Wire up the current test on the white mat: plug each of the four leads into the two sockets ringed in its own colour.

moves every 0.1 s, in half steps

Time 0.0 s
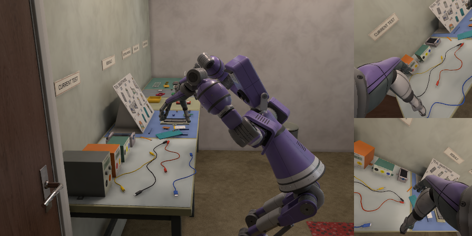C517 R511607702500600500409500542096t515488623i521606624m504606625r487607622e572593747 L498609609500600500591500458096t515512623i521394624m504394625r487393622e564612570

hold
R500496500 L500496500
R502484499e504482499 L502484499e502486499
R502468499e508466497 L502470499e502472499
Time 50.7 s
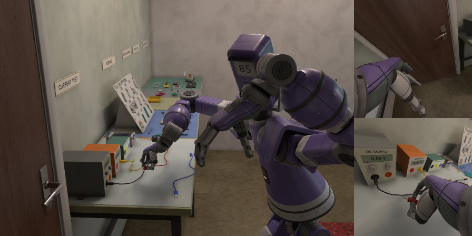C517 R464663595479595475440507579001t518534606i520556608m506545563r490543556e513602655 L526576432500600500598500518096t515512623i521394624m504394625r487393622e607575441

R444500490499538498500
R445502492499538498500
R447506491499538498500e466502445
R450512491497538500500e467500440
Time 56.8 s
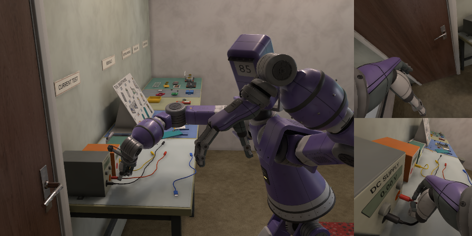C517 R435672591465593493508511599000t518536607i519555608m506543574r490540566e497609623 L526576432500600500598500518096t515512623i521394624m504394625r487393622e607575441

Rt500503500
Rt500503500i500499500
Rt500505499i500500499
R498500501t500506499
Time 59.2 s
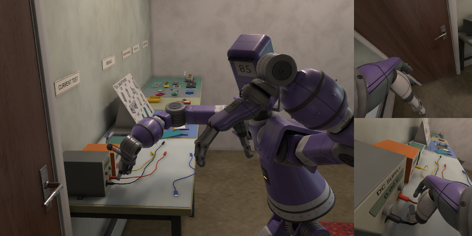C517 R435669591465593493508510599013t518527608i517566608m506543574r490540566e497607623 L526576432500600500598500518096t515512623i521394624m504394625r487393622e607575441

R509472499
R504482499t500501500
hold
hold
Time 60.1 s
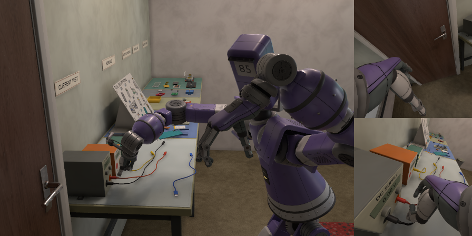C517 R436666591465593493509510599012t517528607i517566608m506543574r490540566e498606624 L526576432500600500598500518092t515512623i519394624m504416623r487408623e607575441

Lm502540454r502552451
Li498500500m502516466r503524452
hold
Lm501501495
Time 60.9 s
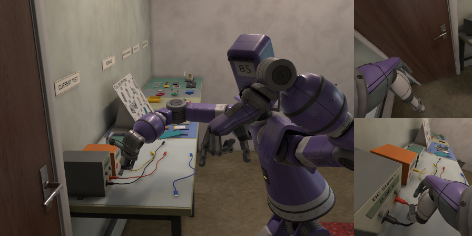C517 R437665592465593492505510599012t517528607i517566608m506543574r490540566e498605626 L526580432500600501598500519060t515504625i515403625m507456575r490460566e607577440

R516488523501478502500 L502574499507496503500t500489499i500513495
R521484529503472500500 L499592498508496501500t500490493i500511490
R522482528503468500500 L496594501508496501500t500489486i501512483e435656467
R524482530502468499500 L495594503508496501500t501489484i501510487e415666484
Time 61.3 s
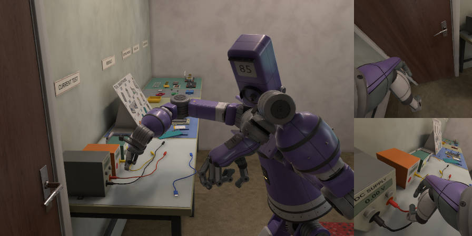C517 R441662596466593487487509599012t517528607i517566608m506543574r490540566e502602637 L526596432498600506598501522038t516491618i516419615m507456575r490460566e600603433

R524482534503468500500 L497602502508494501500t501490489i501510493e440650505
R525480536503466500500 L500610500510494500500t501488495i501510499e487620519
R529480538503462500500 L503618498510492500500t500490498i500505500e520604525
R528480536503464500500 L503612498510494500500t500497499i500505500e540584528
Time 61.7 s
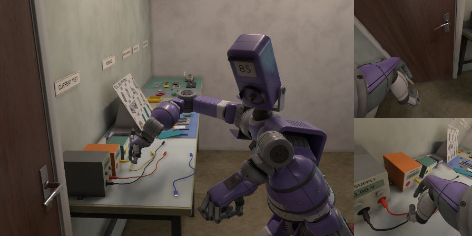C517 R447658605471594480459507591012t517528607i517566608m506543574r490540566e511600651 L525622432495599515596501527018t517476607i517431608m507456575r490460566e594631436

R527480535503464500500 L500610500511494502500e547572533
R524480534503464500500 L499610498510494503500t500501500e542572539
R527482535503464500500 L499614498508494501500t500497500i500501500
R527480535503464500500 L498610501510494503500t501496500
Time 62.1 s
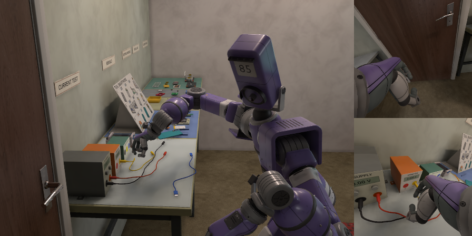C517 R453653612476594475436504577012t517528607i517566608m506543574r490540566e522600664 L525645432492597522595501531015t517475607i517433608m507456575r490460566e603647444

R527478538503464500500 L498606501511494502500t500500499i500501500m500500499
R527480538503462500500 L500594500508494501500t501497499i501505498m500500498r500500499
R525480536503462500500 L500568500506496501500t500498500i500500499m499500500r500501500
R528480536503462500500 L498544501503498500500t500497500i500502499m499500500r500500499
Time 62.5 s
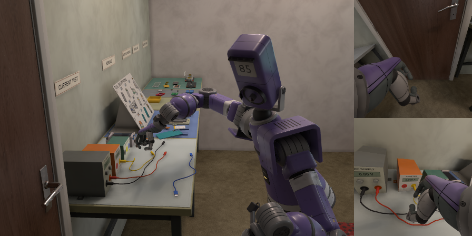C517 R458650618482594472420503560012t517528607i517566608m506543574r490540566e537602674 L525662433490596527594500534012t517473606i518436607m506456574r490460566e607659453

R525480536502464499500 L498520501t500500501i499498501m500500501r500500501
R525480536502464499500 L500508500
R525480536503464500500 Lt500501500i500498501
R527480535503462500500
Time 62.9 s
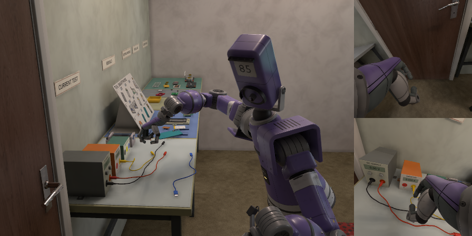C517 R464645626490595470407502537012t517528607i517566608m506543574r490540566e550606680 L525664433490596527594500535012t517473607i517434608m506456574r490460566e607660455

R527480535503462500500
R527480535503464500500
R523480533504466502500
R521484527503470500500
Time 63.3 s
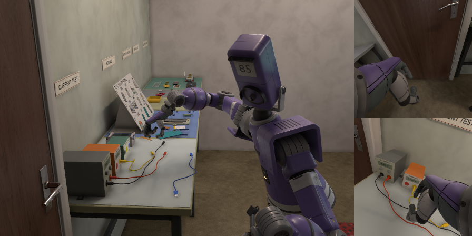C517 R470641633497595470401500511012t517528607i517566608m506543574r490540566e560609682 L525664433490596527594500535013t517473606i518434608m506456574r490460567e607660455

R515488521501478502500
R509492513500486500500
R505496507500492500500
hold
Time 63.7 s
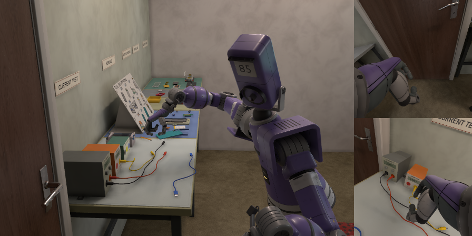C517 R472639636500595470400500499012t517528607i517566608m506543574r490540566e563610683 L525664433490596527594500535013t517473606i518434608m506456574r490460567e607660454

hold
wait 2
B500498499
B500496498
B500494497
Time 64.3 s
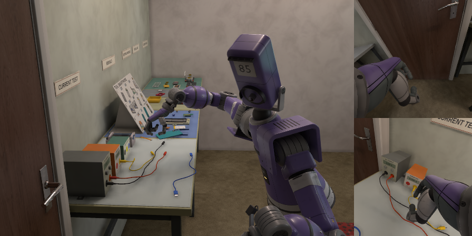C517 R472639637500595470400500500012t517528607i517566608m506543574r490540566e563610684 L524664434490596527594500534013t517473606i518434608m506456574r490460567e607660455

B500492497
B500490496
B501488495
B501486494
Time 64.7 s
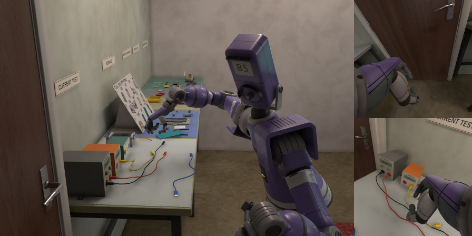C517 R472639643500595470400500501012t517528607i517566608m506543574r490540566e564610688 L522664439491596527594500533013t517473606i518434608m506456574r490460567e605660459

B501484493
B500482492
B500480491
B501479491
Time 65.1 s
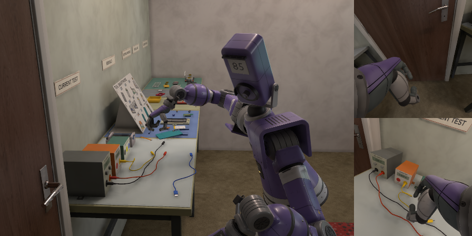C517 R473639654499595470400500503012t517528607i517566608m506543574r490540566e565610696 L517664449491596527595500531013t517473606i518434608m506456574r490460567e601660466

B501477490
B501476490
B500474489
B500473488
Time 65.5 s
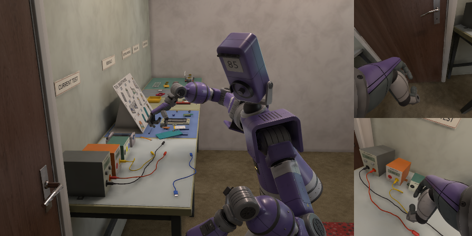C517 R474639668498595470400500506012t517528607i517566608m506543574r490540566e567610707 L511664461492596528596500528013t517473606i518434608m506456574r490460567e596660476

B501470487
B501470487
B501468486
B501467485
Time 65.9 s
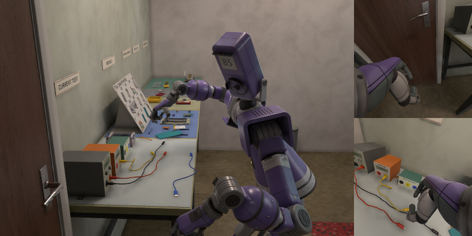C517 R475639686497595470401500510012t517528607i517566608m506543574r490540566e570610720 L505664478493596528597500524013t517473606i518434608m506456574r490460567e590660489

B501466485
B501465485
B501463484
B501462484
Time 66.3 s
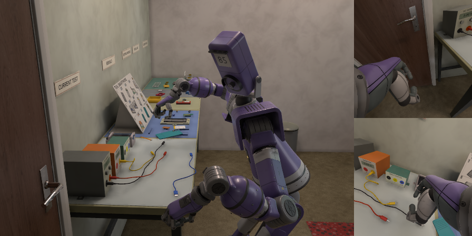C517 R478639706495595471401500515012t517528607i517566608m506543574r490540566e575610736 L498664497495596528598500519013t517473606i518434608m506456574r490460567e584660504

B501461484
B501461483
B501461483
B501460483
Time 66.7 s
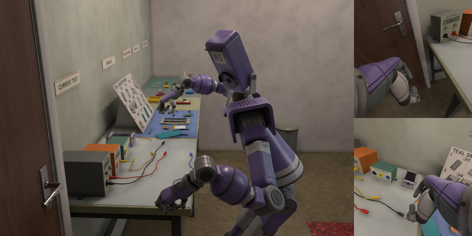C517 R482639728494595471402500520012t517528607i517566608m506543574r490540566e580610753 L492664518496596529599500514013t517473606i518434608m506456574r490460567e578660521

B501459482
B500459482
B500458482
B501458482
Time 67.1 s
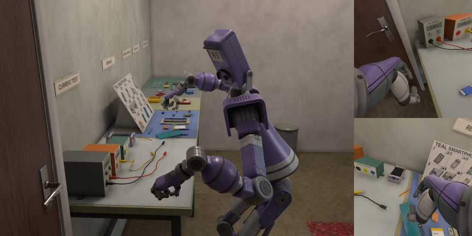C517 R488639751492595471403500525012t517528607i517566608m506543574r490540566e587610771 L486664541498596529600500509013t517473606i518434608m506456574r490460567e572660539

B501458482
B501458481
B501458482
B501458482
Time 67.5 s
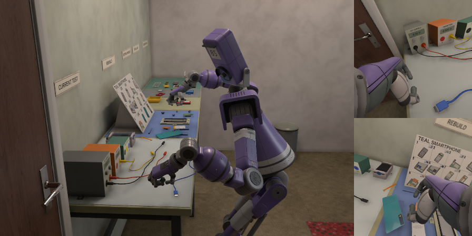C517 R495639774491595472405500530012t517528607i517566608m506543574r490540566e595610788 L482664565499596529600500504013t517473606i518434608m506456574r490460567e568660558

B501458482
B501459482
B501459482
B501460483
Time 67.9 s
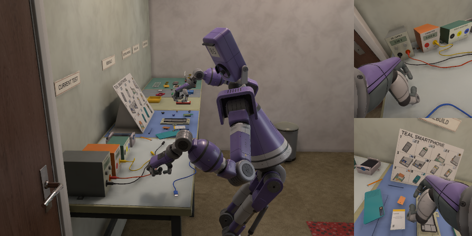C517 R503639797489595472406500535012t517528607i517566608m506543574r490540566e604610806 L479664588501596529600500498013t517473606i518434608m506456574r490460567e564660577

B501461483
B501461483
B501463484
B501464485
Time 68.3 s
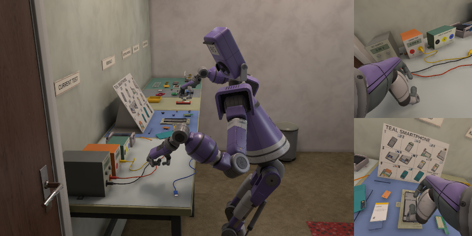C517 R512639817488595473408500540012t517528607i517566608m506543574r490540566e613610821 L477664610502596529600500494013t517473606i518434608m506456574r490460567e562660594

B501464485
B501466485
B500466485
B500467485
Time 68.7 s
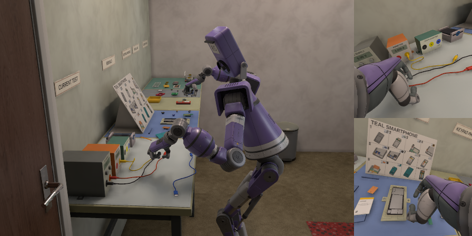C517 R520639835487595473410500544012t517528607i517566608m506543574r490540566e621610834 L477664629503596529599500489013t517473606i518434608m506456574r490460567e560660610

B501469486
B501471488
B501472489
B501474489
